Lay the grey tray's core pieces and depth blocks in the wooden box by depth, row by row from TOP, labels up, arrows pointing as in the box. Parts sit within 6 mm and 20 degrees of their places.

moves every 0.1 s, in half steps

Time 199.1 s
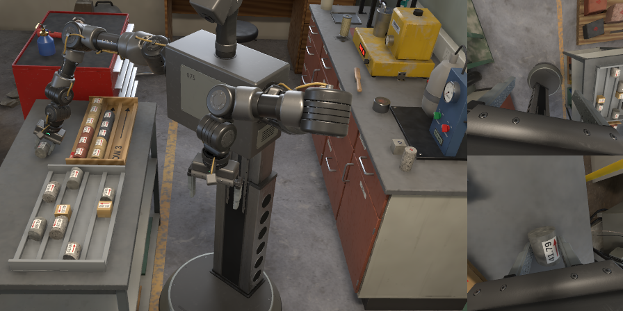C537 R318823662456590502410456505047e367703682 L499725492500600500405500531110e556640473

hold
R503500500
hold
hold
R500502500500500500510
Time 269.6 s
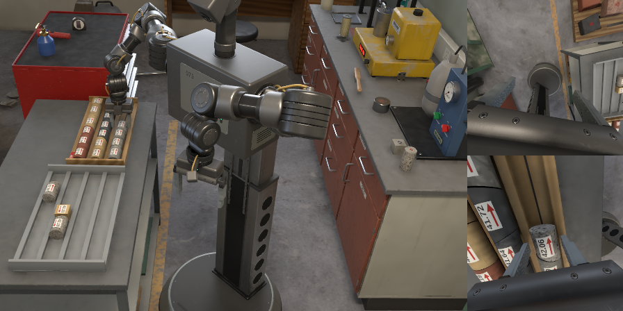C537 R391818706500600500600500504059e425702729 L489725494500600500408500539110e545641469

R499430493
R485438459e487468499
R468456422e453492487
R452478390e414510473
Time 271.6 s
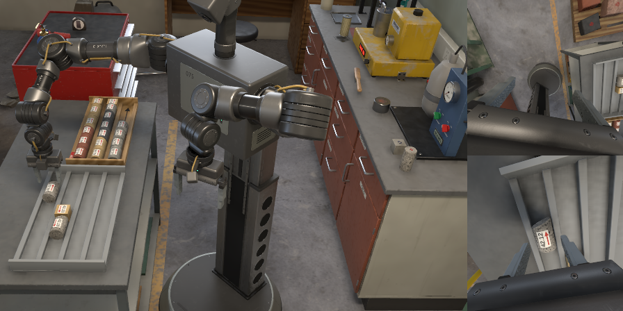C537 R347808597501600500600499504059e356702646 L489725493500600500408500539110e545640469

R496506493
hold
hold
hold
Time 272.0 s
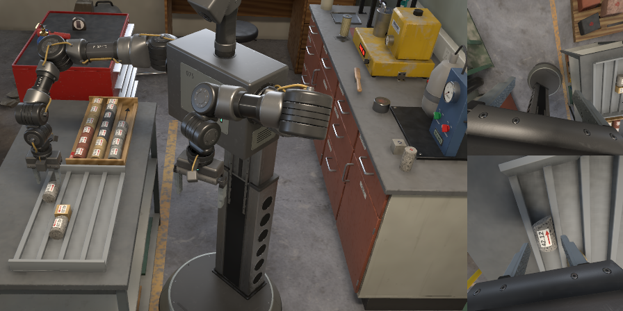C537 R346808597500600500600500504059e356702645 L489725494500600500408500539110e545640469

R500516500
R499534499
R499550501
R499554501
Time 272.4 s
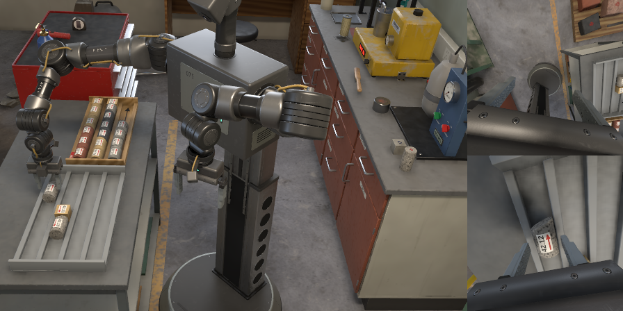C537 R346816597500600500600500504059e356706643 L489725493500600500408500539110e545640469

R500546500
R500532500
hold
R501504501
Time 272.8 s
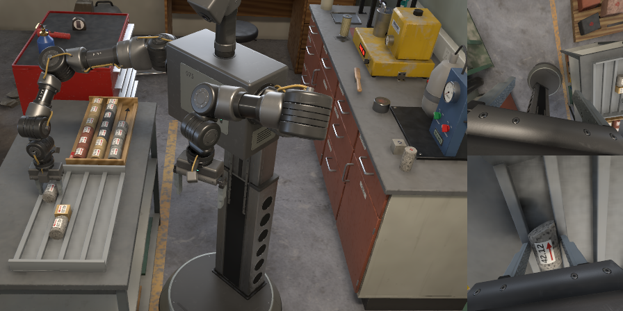C537 R346821597500600500600500504059e357710641 L489725493500600500408500539110e545640469

hold
R500500500499500501470
hold
hold
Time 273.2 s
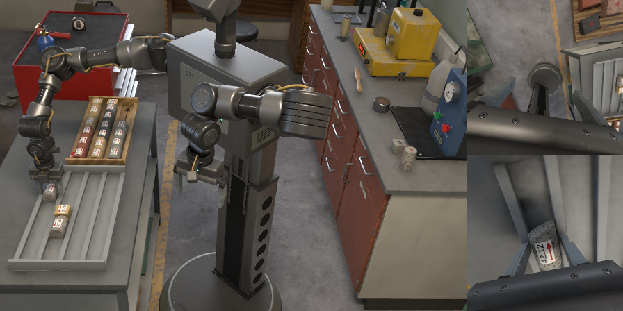C537 R346821597500600499600500504059e357710641 L489725493500600500408500539110e545640469

hold
hold
hold
hold
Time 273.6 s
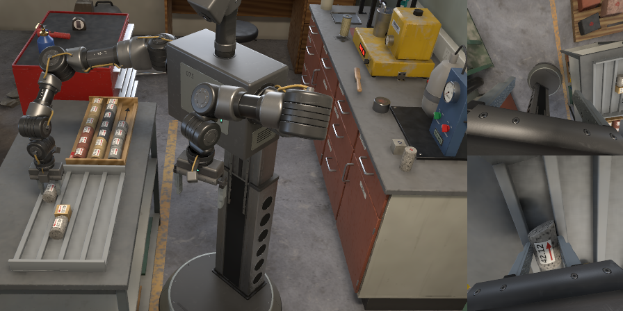C537 R346821597500600499600500504047e357710641 L489725493500600500408500539110e545640469

hold
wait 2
R500474500501500499500e496478499
R500444500
R500414497
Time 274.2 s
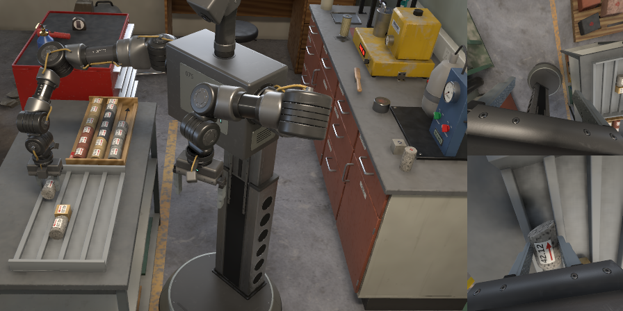C537 R346815597500600500600500504047e356707642 L489725493500600500408500539110e545641469

R504402507
R517414540
R529440581
R538470609
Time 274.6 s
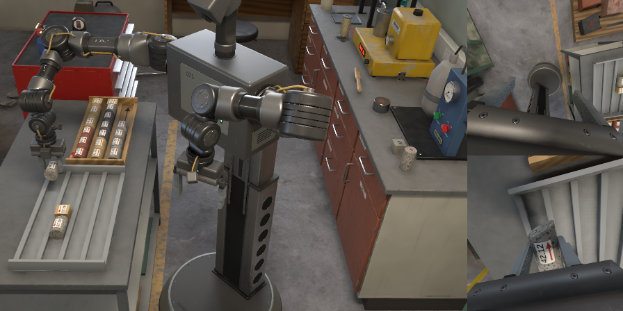C537 R349800604500600500600500504047e357698655 L489725493500600500408500539110e545641469

R541486620e531484616
R545496625
R546496626
R548498625
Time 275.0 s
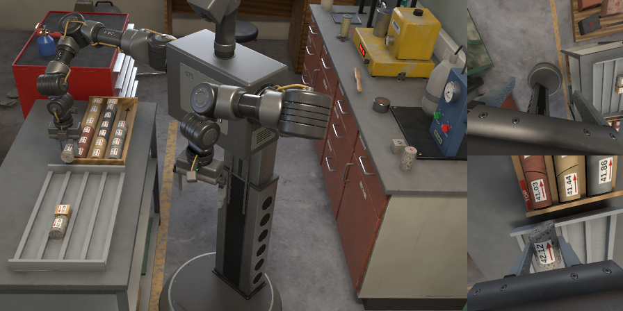C537 R359799632500600500600500504047e365696680 L489725493500600500408500539110e545641469

R546498626
R545498625
R545498625
R543498623
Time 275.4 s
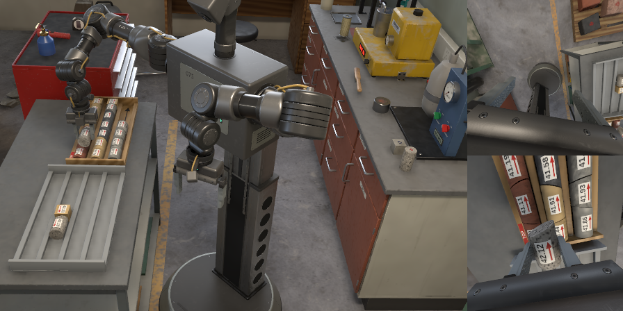C537 R368799658500600500600500505047e382696704 L489725494500600500408500539110e545641469

R545498625e610496591
R545498625e616496582
R546498623500502500500e616494568
R545498625e612488556
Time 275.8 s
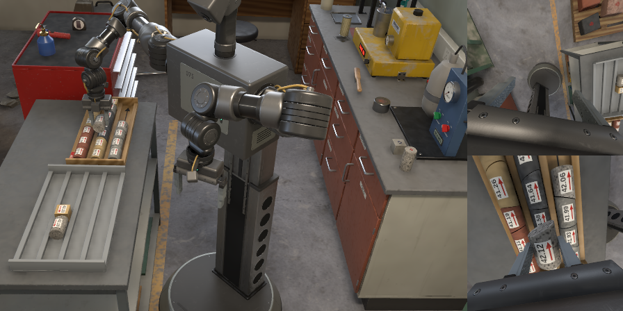C537 R377799684500600500600500504047e405695721 L489725494500600500408500539110e545641469

R545498625e609482550
R543500623e599482537
R542502622e589484527
R542510616e576488520
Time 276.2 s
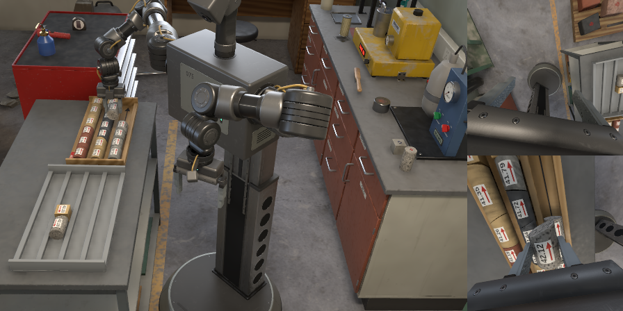C537 R384799706500600500600500504047e426692729 L489725494500600500408500539110e545641469

R538518606e558496513
R528528576e534510509
R515532544
R506522517
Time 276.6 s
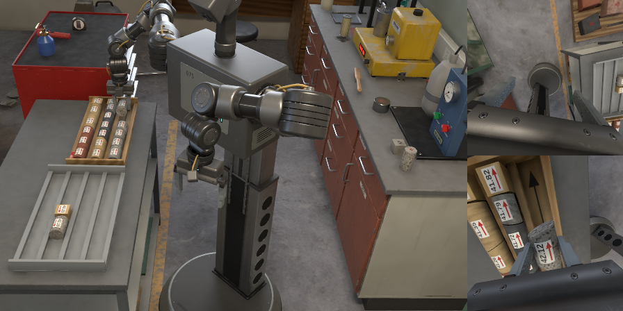C537 R391805723500600500600500504047e434693731 L489725494500600500408500539110e545640469

hold
hold
hold
hold
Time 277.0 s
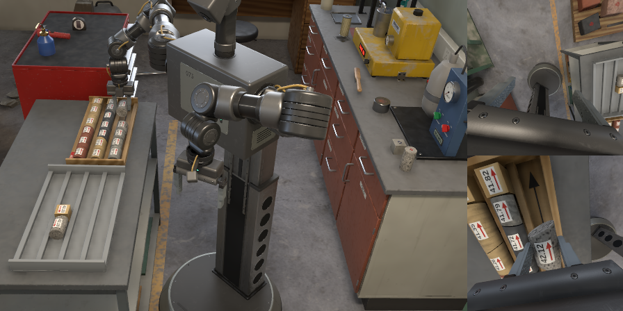C537 R391806723500600500600500504047e434694731 L489725493500600500408500539110e545640469

R501510499
R501526499
R499542499
R499548499
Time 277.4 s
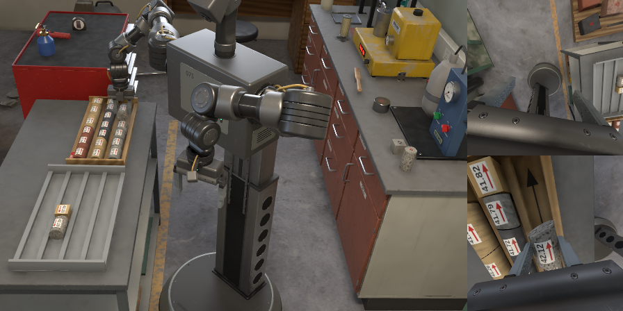C537 R390812723500600500600500504047e433697731 L489725494500600500408500539110e545640469

R500548497
R501542496
R501530496
R501518496
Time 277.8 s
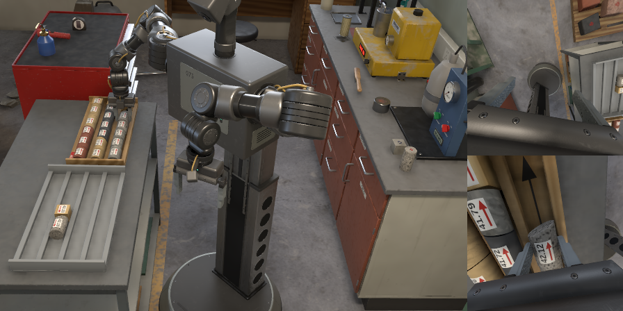C537 R391821722500600500600500504047e430704730 L489725494500600500408500539110e545640469

R501508499
hold
hold
hold
R500498500
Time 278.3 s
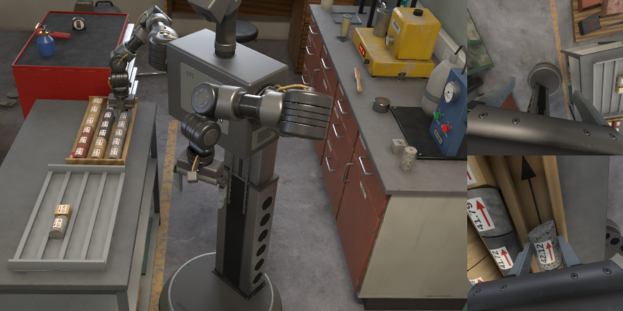C537 R391821722500600500600500504047e430705729 L489725493500600500408500539110e545640469

hold
hold
hold
R500500500500500500512
hold
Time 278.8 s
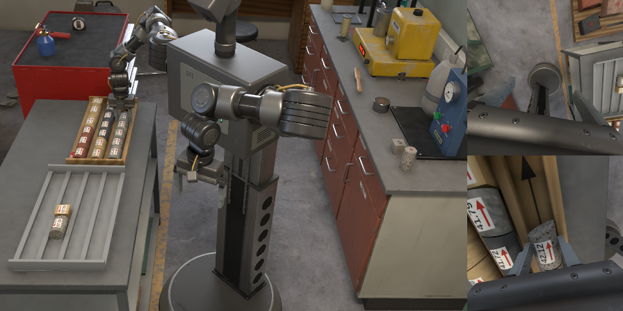C537 R391821722500600500600500504047e430705729 L489725493500600500408500539110e545640469

hold
hold
hold
hold
R500482500
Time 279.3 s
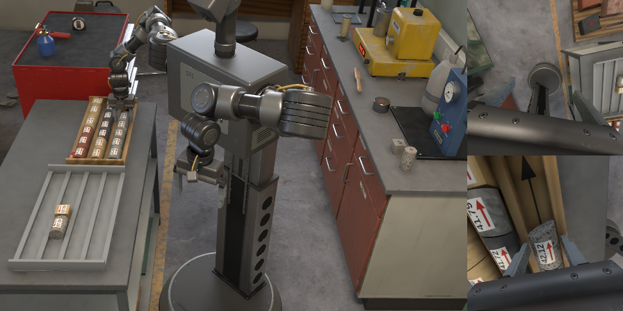C537 R391821722500600500600500504059e430705729 L489725494500600500408500539110e545640469

R500462500500500503500
R501440499
R501432493499496501500
R496440465500480500500
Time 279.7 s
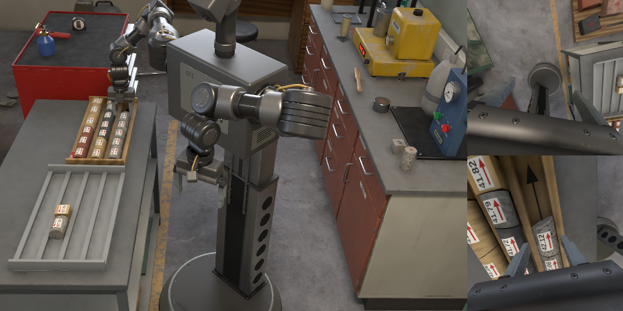C537 R391811722499600500600501505059e433696731 L489725494500600500408500539110e544640469

R490458431500464500500e480472497
R483476401500448500500e459490490
R482488388499440499500e439498484
R482496383499438499500e422502478
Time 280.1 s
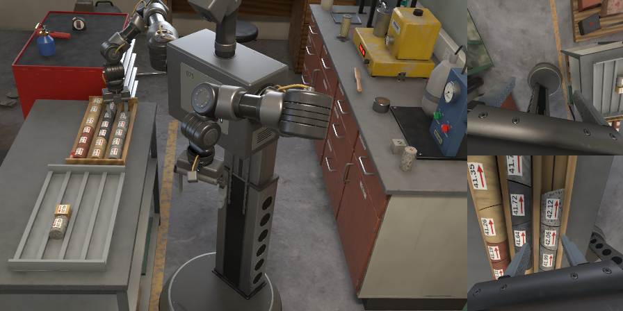C537 R388805704499600500593501536059e426693729 L489725493500600500408500539110e545640469

R484498378500436500500e411508470
R484500381500436500500e405512464
R484500381500436500500e400518453
R482498383500438500500e386506436
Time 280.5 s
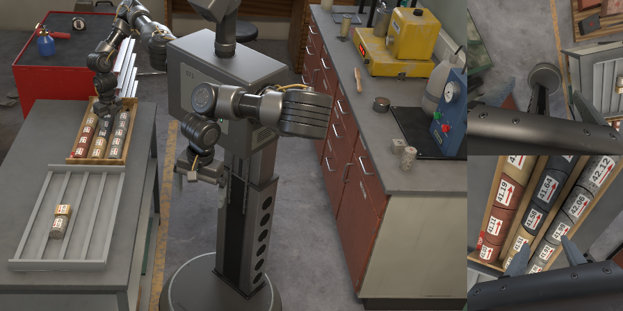C537 R384804680499600500568501573059e407695722 L489725494500600500408500539110e545640469

R481498381500436500500e373496417
R483500381499436499500e379500406
R486502378499438499500
R485500380500438500500
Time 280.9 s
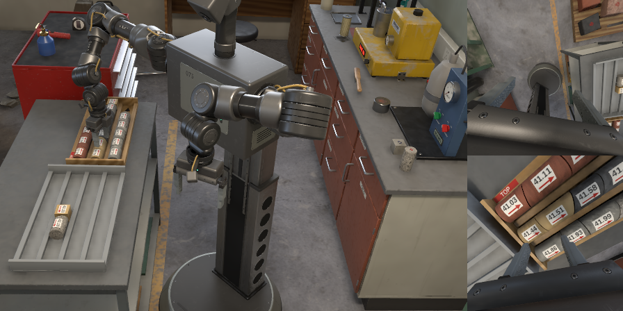C537 R381805655500600499529500596059e382696704 L489725493500600500408500539110e545640469

R483498381500438500500
R482500383500438500500
R482500383500438500500e430514381
R482500380500436500500e437508374
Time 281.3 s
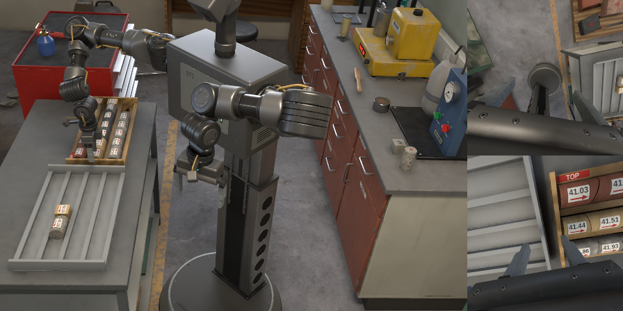C537 R378805631500600500485500599059e366701681 L489725494500600500408500539110e545640469

R482498380500436500500
R483500384500438500500
R482498380499436501500
R483498384500438500500
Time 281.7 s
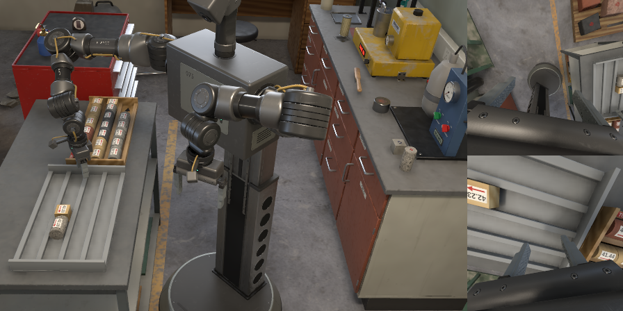C537 R374805610501600500448500586059e357702656 L489725493500600500408500539110e545640469

R484498381500438500500
R484500381500438500500e492492384
R483500381499438501500
R482498383499438501500
